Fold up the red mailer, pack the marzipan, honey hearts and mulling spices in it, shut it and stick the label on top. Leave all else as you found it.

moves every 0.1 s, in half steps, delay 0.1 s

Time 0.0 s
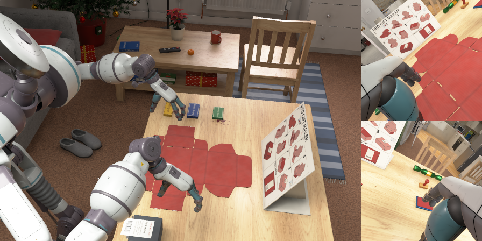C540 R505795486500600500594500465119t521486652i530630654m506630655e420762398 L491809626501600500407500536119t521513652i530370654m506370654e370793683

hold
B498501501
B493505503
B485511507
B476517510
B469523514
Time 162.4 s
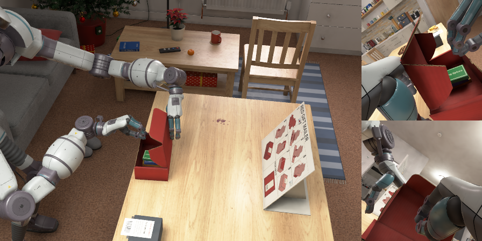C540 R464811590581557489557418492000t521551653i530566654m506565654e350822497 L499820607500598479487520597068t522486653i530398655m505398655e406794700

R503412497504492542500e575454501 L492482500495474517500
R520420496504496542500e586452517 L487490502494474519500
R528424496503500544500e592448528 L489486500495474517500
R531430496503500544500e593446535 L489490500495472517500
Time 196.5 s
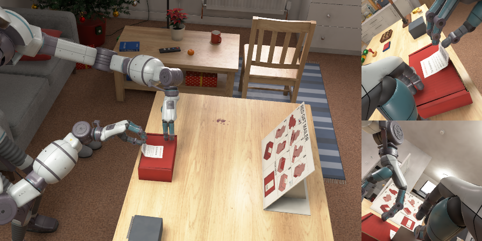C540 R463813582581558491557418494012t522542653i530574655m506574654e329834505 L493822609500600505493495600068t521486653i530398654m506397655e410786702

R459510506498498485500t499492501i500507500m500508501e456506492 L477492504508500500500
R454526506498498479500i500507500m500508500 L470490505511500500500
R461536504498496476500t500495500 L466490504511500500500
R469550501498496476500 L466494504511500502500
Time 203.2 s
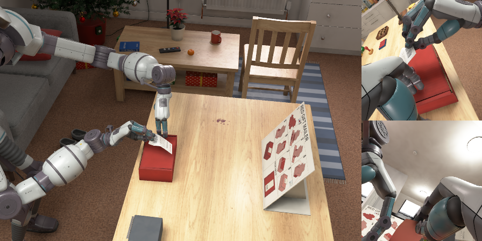C540 R474807580595528487525405481000t521549653i530564655m506567654e330837514 L486819612501600510491491599069t521486653i530398654m506396656e407786708

R503540497512506517500t501508498e492510526 L540490483495500487500m500501499
R503528497507504528500t501506498i500496499e496506516 L532490475497500489500
R501518499504502537500e501504517 L524492465497500489500
R499512501503500541500t501507498e506502517 L515494460498500490500
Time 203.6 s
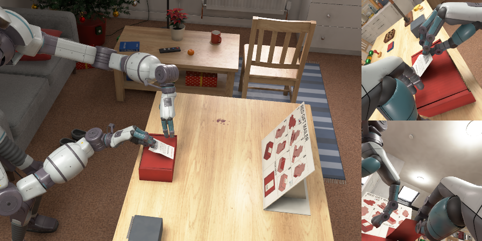C540 R474815579590542486537412471000t521550653i530564655m506568654e328840521 L494817608509599506490494599069t521486653i530398654m506397654e409786705

R499510501501500540500t501508498i499495498m500497499e513500512 L508498459498500493500
R499506501502500527500t501509497 L503500470
L502502489500500497500
Rt502507498
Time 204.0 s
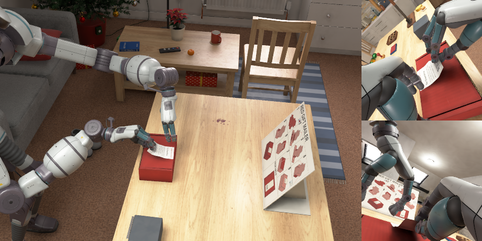C540 R474818579578561487555422470000t521550653i530564655m506567654e330840524 L496817602513599506490496599069t521486653i530398654m506397654e411786700

Rt501506499i500496499m500498499
R500500500
R499502499t501506498 L497500486
R496504499 L496502463500500497500
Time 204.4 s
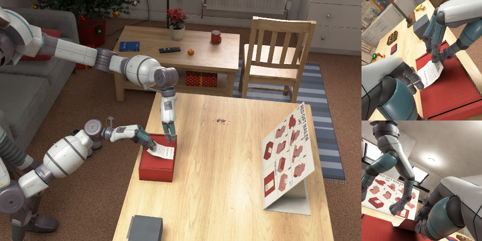C540 R473817580578561487555422470000t521550654i530565655m505567654e330840524 L496817602514599506490496599069t521486653i530398654m506397654e411786700

R494504500 L495510444500500494500
R494506500 L495520441500500494500
L495526455
R497504500 L498526479
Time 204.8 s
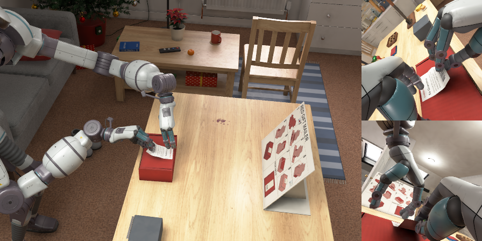C540 R472818579578561487555422470000t521549653i530564655m505567654e329840524 L495819591516599506490496599069t521486653i530398654m506397654e412788695

L501522496
R499500501 L501522501
L500516500
hold
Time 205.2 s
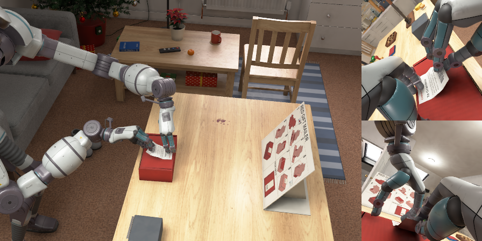C540 R472818580578561487555422470000t521549653i530564655m505567654e329840524 L495823590517599505490497599068t521486653i530398654m506397654e412790693

hold
Rt501505499i500497499 Li501499501
Rt500502500i500499500m500499500
Rt500499500i500501500m500501500
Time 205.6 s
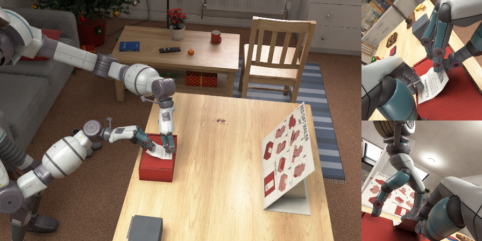C540 R472818580578561487555422470000t521549653i530564655m505567654e329840524 L495823590517599504490498599068t521486653i530399654m506397654e411790693

hold
Rt500499500i500501500m500501500 Li501498501
Rt500499500i500502500m500502500
Rt500496500i500503500m500503500
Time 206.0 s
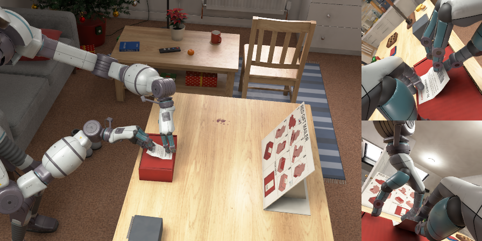C540 R472818580578561487555422470000t521548653i530566655m505568654e329840524 L495823590517599504490498599068t521486653i530399655m506397654e411790693

Rt501492499i500510500m500507500 Li500497500
Rt501489499i500513500m500509500
Rt502490499i500508499
Rt502492500m500503501
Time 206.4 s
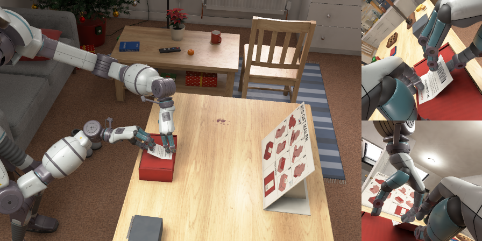C540 R472819579578561487555422470016t520539653i530576655m505576654e329840524 L495823590517599504490498599068t521486653i530399655m506397654e411790693

Li500496500
Rt501498500
Rt501501500
Rt501502500
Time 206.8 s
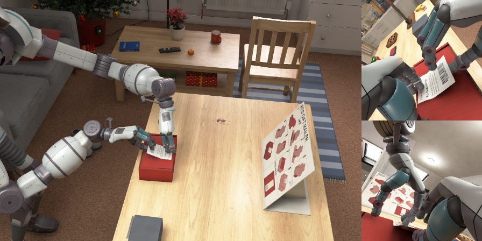C540 R472819579578561487555422470023t521534653i530577654m505577655e329840524 L495823590517599504490498600068t521486653i530399655m506397654e411790693

Rt501503500 Li501496500
Rt501503500
hold
Rt500502501 Li500496500
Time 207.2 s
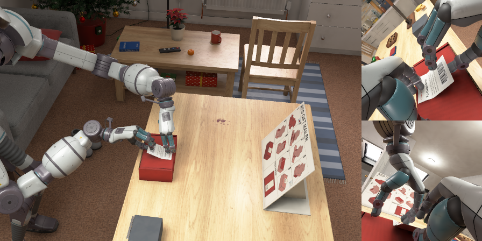C540 R472818580578561487555422470020t522537653i530577654m505577655e329840524 L495823590517599504490498599068t521486653i530398654m506397654e411790693

Rt500502501
hold
Li500496500
hold
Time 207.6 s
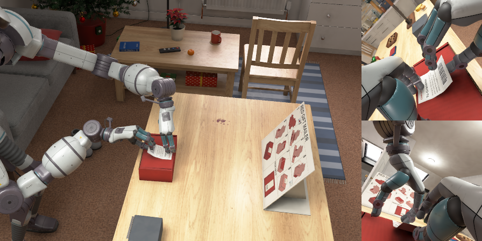C540 R472818580578561487555422470018t522539654i530577654m505577655e329840524 L495823590517599504490498599068t521486653i530398654m506397654e411790693

R504500498501500514500
R506498497503500530500t499500499e533492506
R507494498504500539500
R506496500504500542500
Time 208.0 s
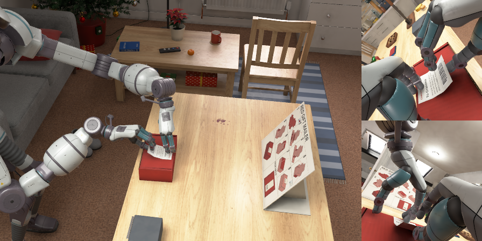C540 R472818580570570487564430469018t522539653i530577654m505577655e331840525 L495823590517599504490498599068t521486653i530398654m506397654e411790693

R500496500503500535500 Li500496501
R492492500501500525500
R492494500501500514500
hold
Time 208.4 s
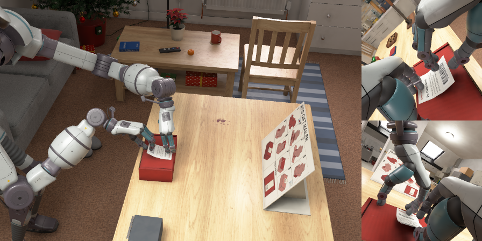C540 R471818580554584489578446469018t521539653i530577654m505577655e339838528 L495823590517599504490498600068t521486653i530398655m506397654e411790693

hold
hold
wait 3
R504502498 Li501495500
Re504498493
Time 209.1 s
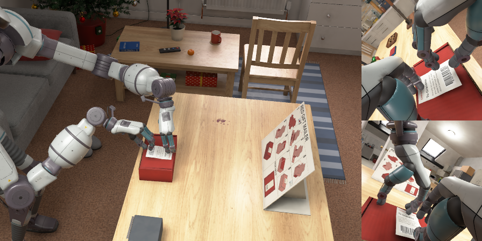C540 R470818580553584489578447468018t521539653i530577654m505577655e340838529 L495823590517599504490498600068t521486653i530398655m506397654e411790693

hold
hold
Li500495500
R494502500498498496500
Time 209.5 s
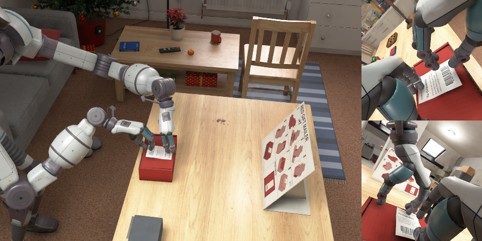C540 R471818580553584489578447469018t521539653i530577654m505577655e341838528 L495823590517599504490498599068t521486653i530398655m506397654e411790693

R477504501494492483500
R462506503489488474500
R455508505488486469500
R455506505489484468500e427502443
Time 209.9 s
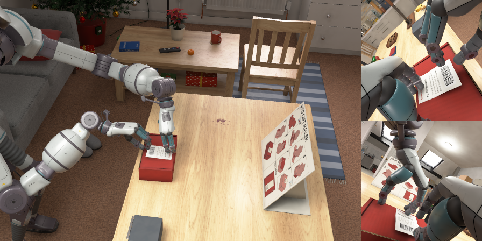C540 R466818580563577488573436476018t521539653i530577654m505577655e334839523 L495823590517599504490498600068t521486653i530398655m506397654e411790693

R455508505487484467500e428498442
R456510503487484467500 Le503496503
R455514505486484468500
R461530504488486472500
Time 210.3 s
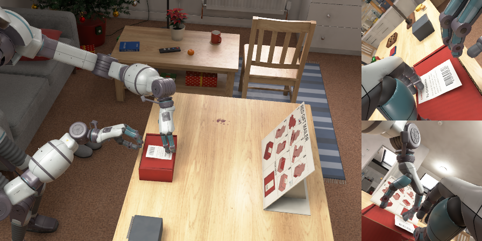C540 R457818581580560489558420489018t521539653i530577654m505577655e320839513 L495823590517599504490498599068t521486653i530398654m506397654e411790693

R477562504494490483500
R497584503498494493500e469500496 L499512499504500504500
R515584498e492500503 L494510497506500511500
R524562498e506500505 L491508497509500519500
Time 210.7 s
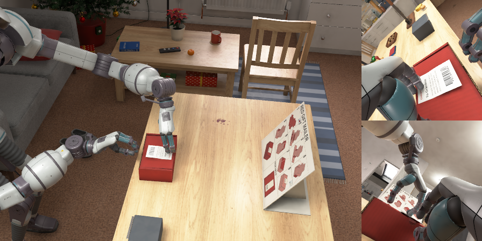C540 R454829582586550492550414495018t521539653i530577654m505577655e310839509 L495823590515599504490497599069t521486653i529397654m506397654e412790694

R523534496500500500500 L489506498511500524500
R515512498 L482506499511500521500i502498500
L468506503507500510500
Ri500501501 L456508503507502501500i502501501
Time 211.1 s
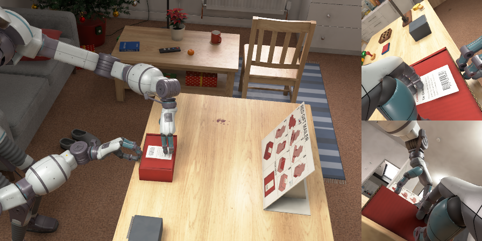C540 R457836581586550492550413496017t521539653i530576654m505576654e311839510 L491823590502600509490491599070t521486653i530394654m506398654e415787690

Rm501501500 L451508506506502497500i501502501
L451510506506500497500i501503501
Ri500502501 L451510506504500496500i501503500
L451512503504500496500i500503500
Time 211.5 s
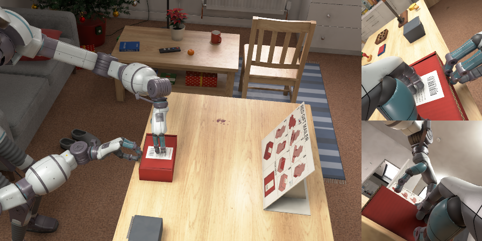C540 R457836581586550492550413496017t521539653i530575654m506577654e311839509 L482823590505599511490490599070t521486653i530395655m506398654e412789694

Ri500503501 L452512505506502497500i500503500
L458512504504502498500
L475510504
Ri500504501 L490510505504500501500i501501500
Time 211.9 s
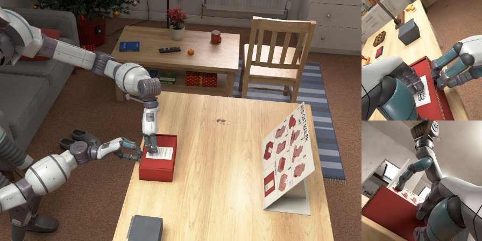C540 R457836581586550492550413496017t521539653i530575655m506577654e311839509 L474823591508599511490490599068t521486653i529398655m506398654e408791699

hold
L499510501
Ri500504501
L502498504506502503500
Ri500505500 L506484508507502504500i502501500
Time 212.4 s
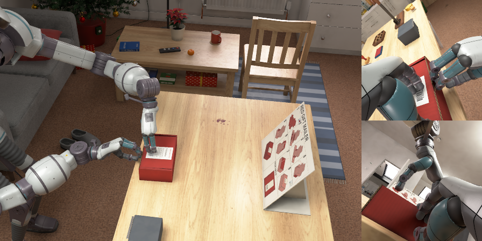C540 R457836581586550492550413496017t521539653i530576655m506577654e311839509 L473823591508599512490489599068t521486653i529398655m506398654e408792700

L534476513506500505500i501501500
Ri500503500 L567478519503500508500i500499500
L589490522502500510500i499499500
Ri500501501 L593504521502500507500
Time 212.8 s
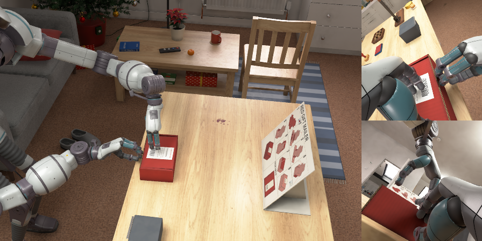C540 R458836581586550492550413496019t521539653i530579654m506577654e311839510 L480819593504599515491486599068t521486653i531399655m506398654e412788697

Ri500500501 L566518512
Ri500499500 L530524506
L493522502
R500500500i500498500 L473510502500500494500
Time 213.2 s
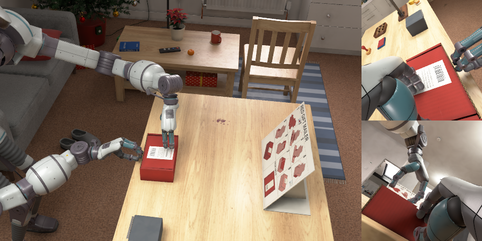C540 R458836581586550492550414496019t521539653i530579655m506577654e311839510 L493822596500599515491485598068t521486653i530398655m506398654e416785691

Ri500498500 L458510504500500494500e480512536
L448510506500500494500i500499500
L444510508501500496500
L442510506501500496500
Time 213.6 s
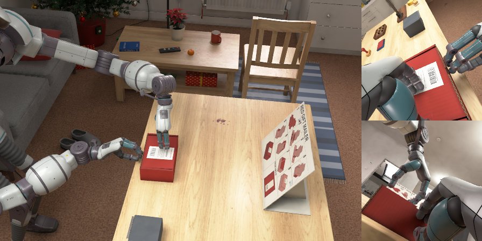C540 R458836581586550492550413496018t521539653i530577655m506577654e311839510 L486822597504599514490486599068t521486653i529398655m506397654e412787697

L442510506503502497500
L444510505503502497500i501499500
L463500499500502500500
L490486488i502499500
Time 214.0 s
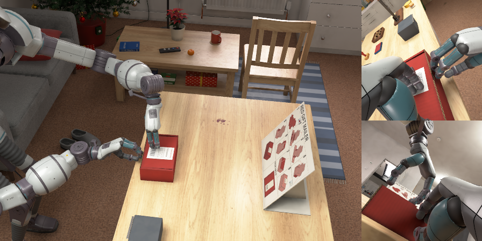C540 R458836581586550492550413496018t521539653i530577655m506577654e311839510 L476823598507599514490487599068t521486653i529398654m506397654e407790703

L530478465499500507500
L562478442500500508500i500500501
L581492430502500510500i499500500
L584504430502500507500
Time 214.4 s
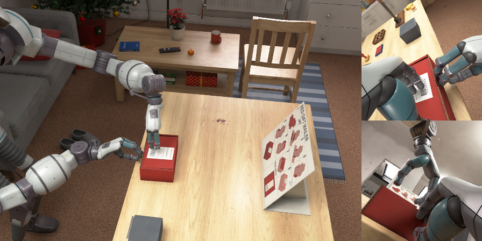C540 R458836581586550492550413496018t521539653i530577655m506577654e311839510 L479820592504599513491487599069t521486653i531397655m506397654e412788696

L559516454
L528522479
L494520500
L472512504500500494500
